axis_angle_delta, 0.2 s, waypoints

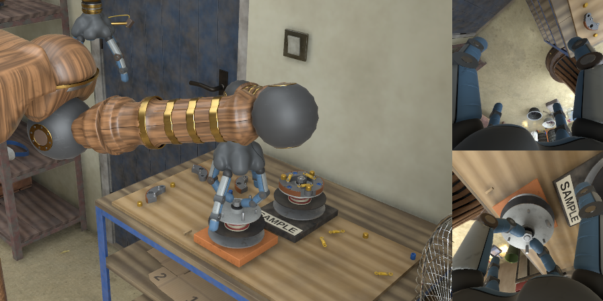R 467 -427 130, 0 0 -100, 3 -100 0, 21, tips 0 -20 162, 120 0 175, -1 20 162, -121 0 175. L 665 187 312, 0 0 -100, 0 -100 0, 195, tips 0 110 179, 110 0 179, 0 -110 179, -110 0 179. Camera -689 -1043 900, 79 44 -43, 50 -87 2

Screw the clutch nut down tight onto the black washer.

right position: 0.0 0.0 0.1; rotation: 0.00 0.00 1.00 21.0; gripper: 2.3; thumb: 0.0 -0.1 0.1; index: 1.8 0.0 -1.2; middle: 0.1 0.1 0.0; ring: -2.0 0.0 -1.3
left position: 0.0 0.0 0.0; rotation: -0.98 -0.21 -0.08 0.1
